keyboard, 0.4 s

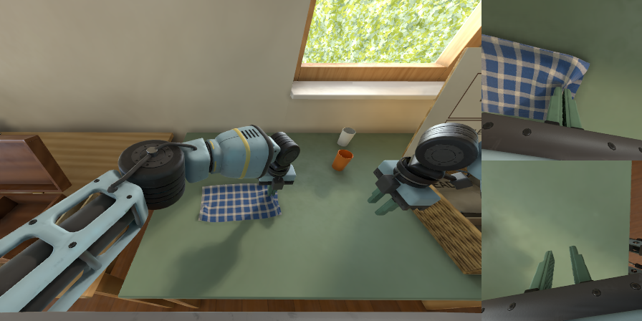R 375 397 227, 0 100 -1, 0 -1 -100, 26. L 111 493 335, -1 100 1, 100 1 4, 2. Base. Head 0 45. Camera 529, 0 70 71, 100 0 0

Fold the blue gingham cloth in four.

L> d3 f11 z2
